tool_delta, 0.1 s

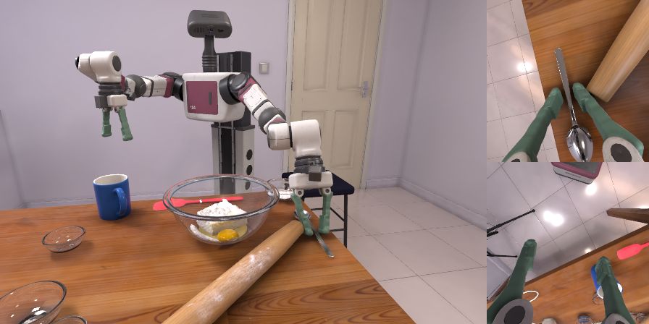R -394 160 860, 0 100 0, 82 0 -57, 100. L 157 311 550, 7 91 -40, -99 0 -17, 19. Camera 328, 0 28 96, 100 0 0

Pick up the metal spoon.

R500500500 L500501501500500500492
